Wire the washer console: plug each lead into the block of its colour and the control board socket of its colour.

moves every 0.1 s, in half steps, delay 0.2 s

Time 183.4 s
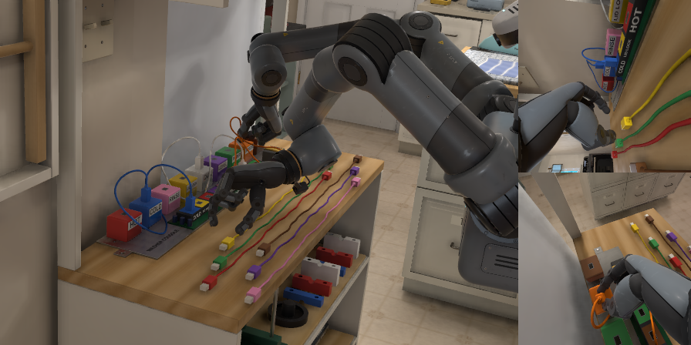C519 R503629680441577525578548540000t504535621i524551622m506545563r486543556e592561673 L498632564471564429595524482018t516478623i526430624m506456575r487460566e546545529

R494516506490500503500
R497516508485498505500
R499516508486498504500
R497506501498500499500
R498496493510500495500
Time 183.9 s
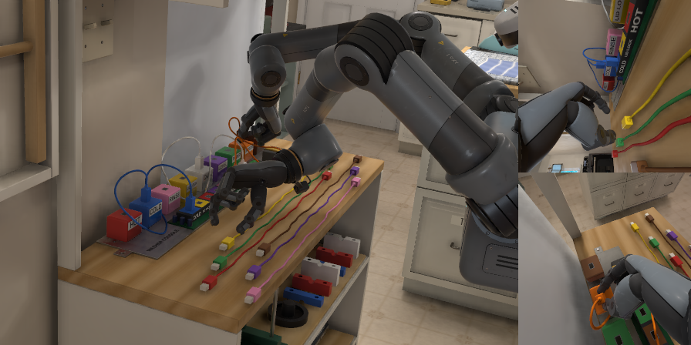C519 R502629680439576523578550538000t504535621i524550621m506545563r486543556e593562674 L499631564471564429595524482018t516478623i526430624m506456575r487460566e546545529

R496494492510500495500
hold
hold
R499498496500498500500
Rt515528489i498479488
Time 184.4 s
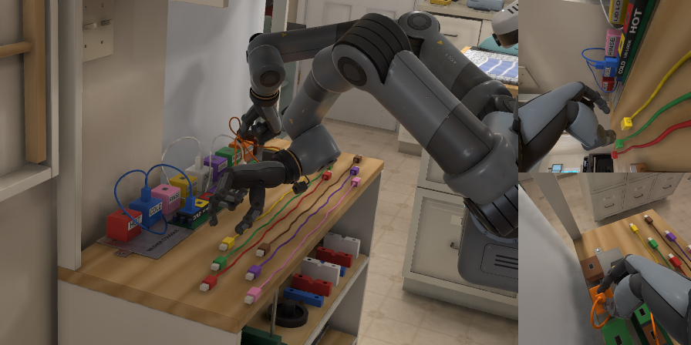C519 R502629680441577525579547539000t504535621i524551622m506545563r486543556e592561673 L498632564471564429596524482018t516478623i526430624m506456575r487460566e546545529

R500500494t515526491i498481490
R501500492503498499500t515524492i499482491
Rt515523493i499483492
R500502494i499483492
Rt514522493
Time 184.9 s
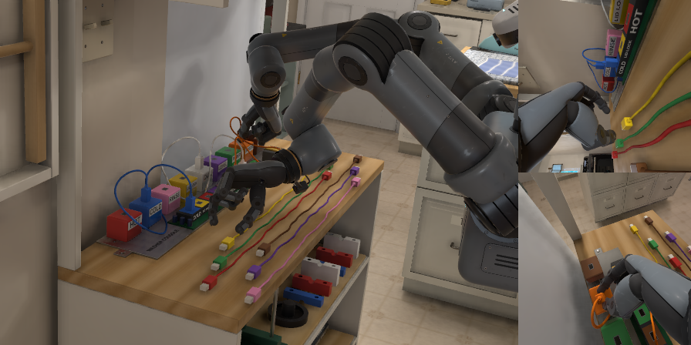C519 R503629679441577526579546541000t504535621i524551623m506545563r486543556e592561672 L498631564471564429595524482018t516478623i526430624m506456575r487460566e546545529

hold
Rt514522493i499484492
Rt512516496i499491495m500500503r500499503
Rt510503500i501504500m500500506r500497506
Rt508495501i501512502m500499510r500499507
Rt509493501i501512502r500498507
Rt510493501i501510501m500500505r500499505
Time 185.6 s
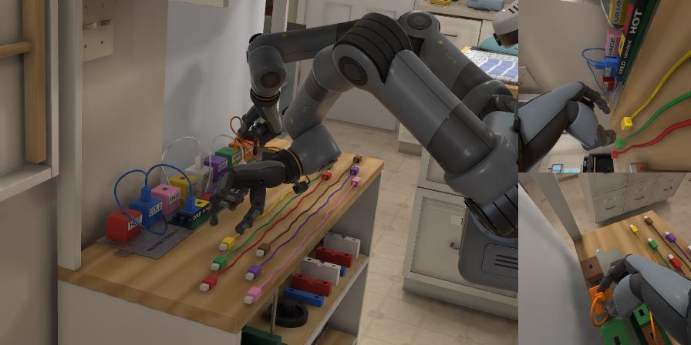C519 R503629679441577526579546541000t507534622i524556624m506544568r487541560e592561672 L498632564471564429595524482018t516478623i526430624m506456575r487460566e546545529

Rt509495501i501510501
R502504501t507497501i501510502m500500501
R502502501501500498500m500500501
R501496503508490494500t499506499i500502501
R501490503515480493500t498514497i500494498m500500497r500501498
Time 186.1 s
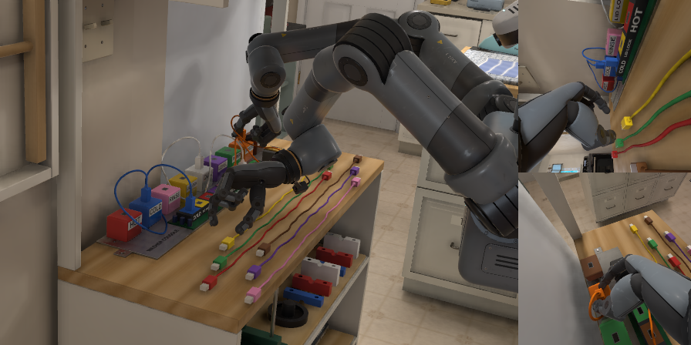C519 R502629678441577525578547541012t520525624i525563623m506544574r487540566e591560672 L498632564471564429596524482018t516478623i526430624m506456575r487460566e546545529

R501482503518474491500t498519495i499485495r500500497
R502478501518474491500i499487496m500500497r500500497
R500476500520474492500t501510497i499491497m500500497r500500497
R501474498520474492500t502506499i500495499m500500497r500500497
R501476496518474490500t502503500i500497500m500500497r500500497
